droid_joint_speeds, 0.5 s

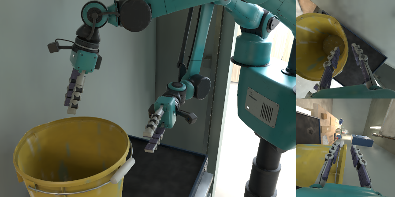R joints -23 64 167 83 27 -169, 656 205 1220, 65 76 -6, 10 -1 99, 36. L joints -12 58 102 -6 70 16, 828 32 1271, 34 2 -94, 5 -100 0, 40. Torso joints 453. Camera 891 794 1652, -32 -83 -45, -93 36 0

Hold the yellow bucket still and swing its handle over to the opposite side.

[0.02, 0.03, -0.08, 0.01, 0.02, -0.01, 0.69, 0.01, 0.24, 0.06, 0.00, 0.00, -0.01, 0.66, 0.000]
